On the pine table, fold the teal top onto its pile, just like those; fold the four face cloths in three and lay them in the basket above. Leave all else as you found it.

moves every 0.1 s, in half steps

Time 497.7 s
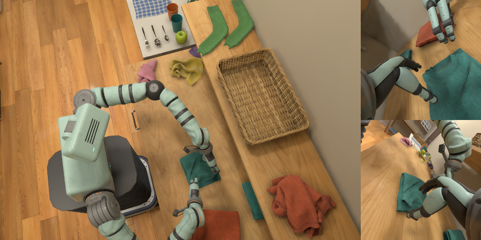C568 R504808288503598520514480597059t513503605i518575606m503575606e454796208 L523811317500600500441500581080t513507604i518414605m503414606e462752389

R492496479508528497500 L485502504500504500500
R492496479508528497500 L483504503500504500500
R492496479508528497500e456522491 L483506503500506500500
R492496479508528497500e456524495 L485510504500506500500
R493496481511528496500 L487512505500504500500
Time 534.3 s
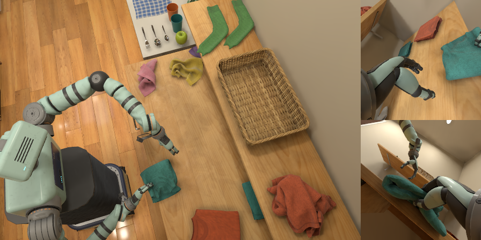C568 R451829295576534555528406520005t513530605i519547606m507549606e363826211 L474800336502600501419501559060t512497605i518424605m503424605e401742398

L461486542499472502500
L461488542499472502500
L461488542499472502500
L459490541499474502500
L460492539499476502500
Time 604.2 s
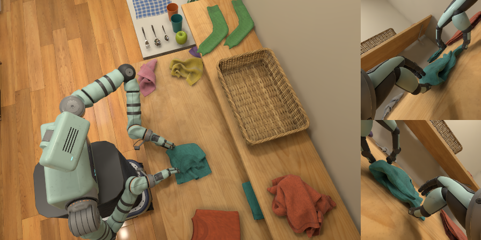C568 R479823309557580519576440526046t513510604i517569605m503569606e399834239 L474822342561576478429565526022t513479604i517445605m504443605e424768422

R491486487496494514500 L483484514505500513500
R498484486495492515500 L485482517506502516500t500504501i500492500m500494500
R504476482493488521500 L488474521508506521500t500510501i500487500m500489500
R507468479489486524500 L490466522510508527500t500513500i500485500m500486500
R511464476488484525500 L492458523513510530500e488392503
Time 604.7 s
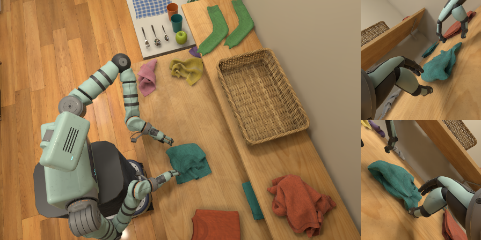C568 R479817304539590518582457538046t513510604i517569605m503569606e406834241 L471816348544588482419548534045t513489605i517432606m504431605e421753426

R510462474487484527500e558500560 L492456523514510531500e485384495
R509466476486484526500e562492557 L494458522514510531500
R510470478485482524500e576482531 L496458522513510528500
R517474477486484522500e585476506 L501462522512510526500
R523476478486486520500e589468488 L508466521512508526500
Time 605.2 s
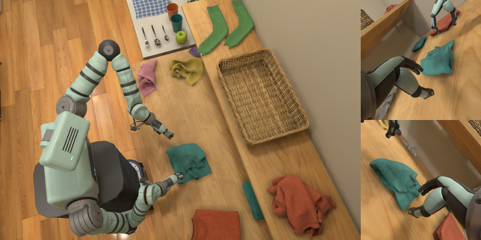C568 R483810298515598510582482555046t513510604i517569605m503569606e425831250 L469806355518598491414520546052t513493604i517429605m504428605e415725423

R529478480487486518500e587460469 L512470521513508524500
R530482483488486517500e581454454 L515472520512508521500
R530484483489488515500e572450445 L513472519511506518500
R525486485490490513500e558450450 L512474517510506516500
R513488491e533468471 L508482510
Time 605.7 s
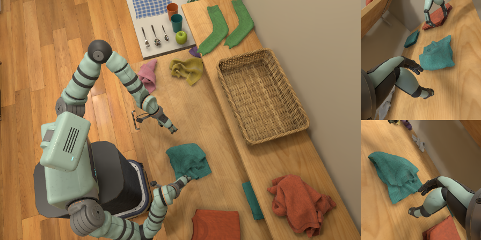C568 R490806293500600500577500564046t513510604i517569605m503569606e446818238 L473800360501600500415501553052t513493604i517429605m504428605e414702404

hold
R497496503500500500500
hold
R497498501
hold
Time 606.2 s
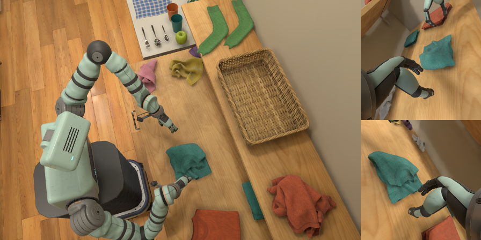C568 R491806293500600500576500564046t513510604i517569605m503569606e447816237 L473799361500600500415500553052t513493604i517429605m504428605e414701402

Le504508506
Le502516519
Le500522529
Le499532541
L498498499e496548556
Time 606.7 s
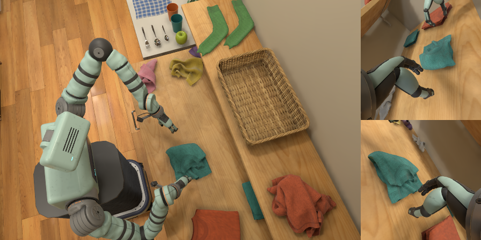C568 R491806293500600500576500564046t513510604i517569605m503569606e447817237 L473799360500600500415500553052t513493604i517429605m504428605e414705409

Le495562564
Le495572564
Le493580563
Le495584553
Le497586545
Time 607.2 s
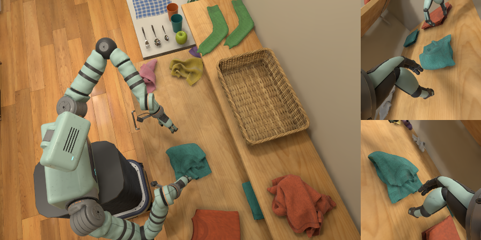C568 R491806293500600500576500564046t513510604i517569605m503569606e447817237 L473800361500600501415500553052t513493604i517429605m504428605e412724425

Le497588536
Le497586530
Le502592521
Le500584515
hold
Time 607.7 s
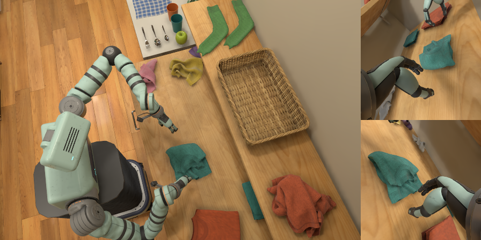C568 R491806293500600500576500564046t513510604i517569605m503569606e447817237 L473800361500600500415500553052t513493604i517429605m504428605e411748433

L498496499
hold
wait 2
Re508486477
Re518462442
Re524442423 Le503510499
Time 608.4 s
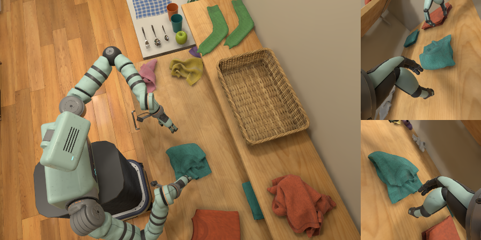C568 R491806293500600500577500564046t513510604i517569605m503569606e449813231 L473799361500600500415500553052t513493604i517429605m504428605e411749433

Re524430423
Re524424429
Re520418437
Re518414447
Re516414457
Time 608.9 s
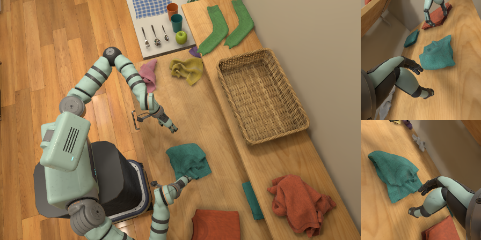C568 R491806293500600500576500564046t513510604i517569605m503569606e455791212 L473799361500600500415500553052t513493604i517429605m504428605e411750433

Re510444474
hold
hold
hold
R498496499
R498494499 L498494499
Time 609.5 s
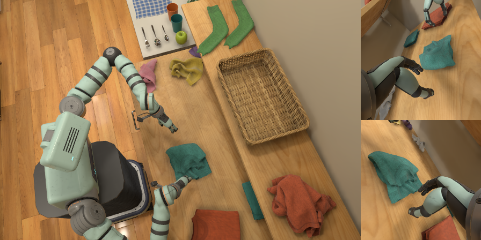C568 R491806293500600500576500564046t513510604i517569605m503569606e456784208 L473799361500600500415500553052t513493604i517429605m504428605e411750433

Re509502500 Le504506500
Re515506500 Le505512503
R497496501e520510500 L497496501e506516505
R497492501e522508501 Le506516505
Re524508500 Le509518504
